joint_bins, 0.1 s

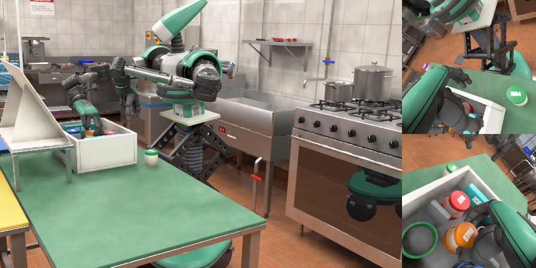R joints 89 9 -84 63 112 -68 -58, 512 106 115, -2 1 -100, -26 96 2, 46, tips 15 13 124, 24 74 126, 6 74 126, -10 43 56, -22 42 51. L joints 86 64 -69 100 125 -105 -89, 400 248 202, -1 1 -100, 68 73 0, 70, tips 15 -4 124, 24 -89 125, 6 -89 125, -10 -40 66, -21 -39 59. Torso joints 235. Base. Camera 1091 1772 548, -54 -81 -24, -83 55 3

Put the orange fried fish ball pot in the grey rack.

128 128 128 128 128 128 128 83 128 128 128 128 128 128 128 128 128 128 128 128 128 128 128 128 128 128 128 128 128 128 186 128 128 128 128 128 128 128 128 128 128 128 128 128 128 128 128 128 128 128
